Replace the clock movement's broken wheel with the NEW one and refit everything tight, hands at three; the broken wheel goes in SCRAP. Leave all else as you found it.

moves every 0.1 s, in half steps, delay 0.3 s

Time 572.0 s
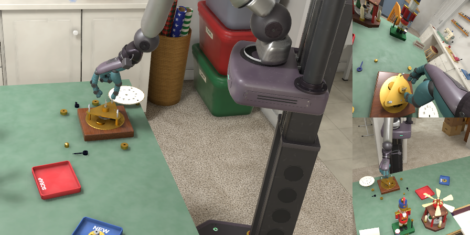C532 R467710615500600501403500524031t515524624i523570626m506570625r490540566l479539559e516573601

R501534501t500505500i500494500m500495500
R501518501
R503510500i500494500m500495500
Rt500504500i500494500m500495500
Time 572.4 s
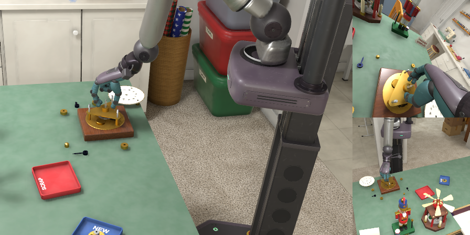C532 R467719615500600500403500524031t515524624i523570626m506570625r490540566l479539559e510581602

Ri500494500m500495500
Rt500503500i500500499m499500500
Rt501504499i499496499m500498499
Rt502515496i499491497m500493497r500500498l500500498
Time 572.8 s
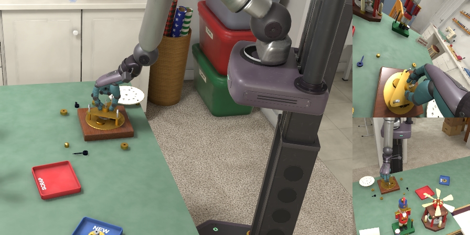C532 R467721614500600500403500524019t515529624i524563626m506564625r490540566l479539559e509583602

R501498501t503524491i498485495m500487494r500500497
R501492501t503525490i498485494m499486494l501500497
R501482501t503526490i497485495m499486494r500500497
R501472501r500500497l501500497
R501466501
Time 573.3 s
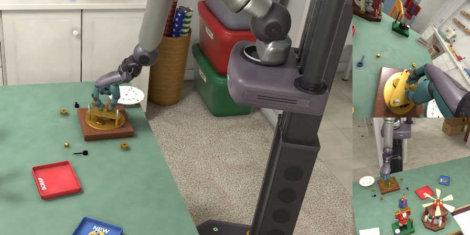C532 R467721614500600500403500524014t515532624i524561625m507562625r491540564l479539558e509583602

R501462501r499500497l500500498
R501460501r499500497l500500498
R501456501
R503454500r500501498l500501498
